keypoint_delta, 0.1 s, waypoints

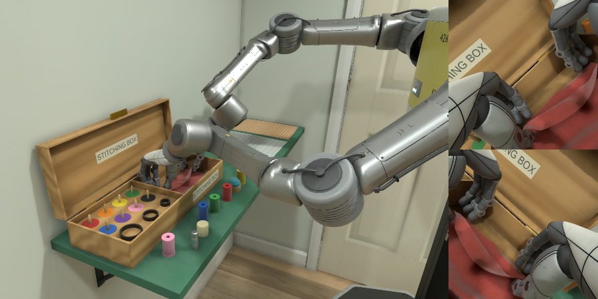R -103 463 942, -12 99 3, -97 -12 23, 19, tips 16 33 134, 25 68 136, 7 68 135, -11 69 131. L -168 463 813, -10 99 7, 79 12 -60, 20, tips 16 -33 134, 25 -69 135, 6 -69 135, -11 -69 131. Base. Camera 498, 1 39 92, 100 -3 0

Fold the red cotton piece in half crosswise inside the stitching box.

R496494501500500501508503499t500500500i500500500m500500500r500500500 L498494502506500495499501501t500500500i500500500m500500500r500500500
